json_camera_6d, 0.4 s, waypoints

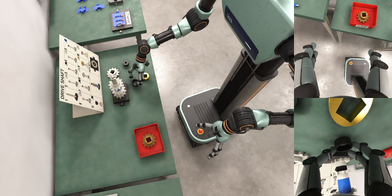R -79 -103 1273, -27 79 56, 70 55 -45, 34, tips 0 -26 145, 12 30 147, -12 20 145. L 265 195 933, -41 50 76, -32 -86 39, 126, tips 0 75 145, 12 -74 147, -12 -74 147. Base. Camera 1155, -7 -39 -92
{"right": {"position": [-0.079, -0.103, 1.273], "rotation": [0.660, -0.273, 0.700, 0.702, 0.555, -0.446], "gripper": 0.034, "thumb": [0.000, -0.026, 0.145], "index": [0.012, 0.030, 0.147], "middle": [-0.012, 0.020, 0.145]}, "left": {"position": [0.265, 0.195, 0.933], "rotation": [-0.854, 0.087, -0.514, -0.323, -0.862, 0.391], "gripper": 0.126, "thumb": [0.000, 0.075, 0.145], "index": [0.012, -0.074, 0.147], "middle": [-0.012, -0.074, 0.147]}, "base": [0.000, 0.000, 0.000]}

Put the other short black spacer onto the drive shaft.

{"right": {"position": [-0.113, -0.143, 1.132], "rotation": [0.659, -0.273, 0.701, 0.702, 0.556, -0.445], "gripper": 0.019, "thumb": [0.000, -0.019, 0.143], "index": [0.012, 0.019, 0.145], "middle": [-0.012, 0.020, 0.145]}, "left": {"position": [0.265, 0.195, 0.933], "rotation": [-0.853, 0.087, -0.514, -0.323, -0.862, 0.391], "gripper": 0.126, "thumb": [0.000, 0.075, 0.145], "index": [0.012, -0.074, 0.147], "middle": [-0.012, -0.074, 0.147]}, "base": [0.000, 0.000, 0.000]}
